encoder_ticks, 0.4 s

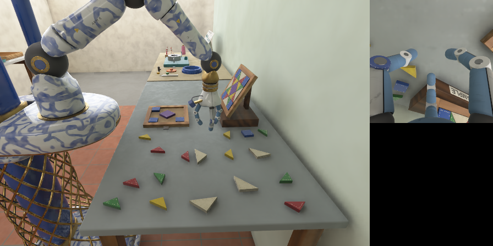R joints -9 51 1 88 -2 41 -85, 582 89 57, 1 0 -100, -10 100 0, 55, tips 0 -36 146, 31 18 147, -31 17 147. Torso joints 581. Base. Camera 476 -646 470, 1 87 -49, 100 -2 -1
1948,2624,2063,3046,2031,2513,1084,55,0,-36,146,31,18,147,-31,17,147,581,0,0,2048

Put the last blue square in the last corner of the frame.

1948,2622,2063,3049,2030,2511,1084,55,0,-36,146,30,18,147,-31,17,147,581,38,-1,2049
